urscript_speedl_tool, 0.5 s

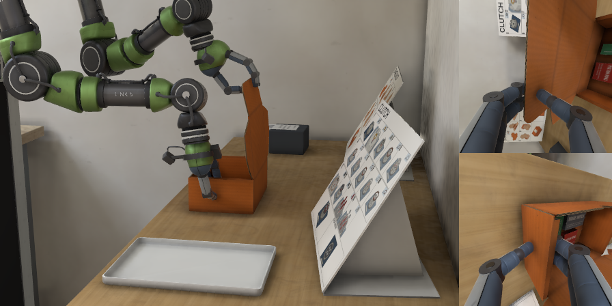R -41 435 1468, 23 85 47, 5 -49 87, 6, tips 0 -11 144, 12 13 146, -12 12 146. L 52 212 1613, 81 56 -18, -55 83 12, 1, tips 0 10 143, 12 -9 145, -12 -8 146. Base. Camera 1367, 0 23 97, 100 1 0

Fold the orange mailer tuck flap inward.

speedl(in_tool([0.001, 0.000, 0.000, 0.00, 0.00, 0.00]), a=5) # right
rq_move(255) # right
set_thumb([0.000, 0.000, 0.000]) # right
set_index([0.000, 0.000, 0.000]) # right
set_middle([0.000, 0.000, 0.000]) # right
speedl(in_tool([0.003, 0.064, -0.023, 0.59, 0.00, 0.01]), a=5) # left
rq_move(255) # left
set_thumb([0.000, 0.000, 0.000]) # left
set_index([0.000, 0.000, 0.000]) # left
set_middle([0.000, 0.002, -0.001]) # left
set_base([0.000, 0.000, 0.000])
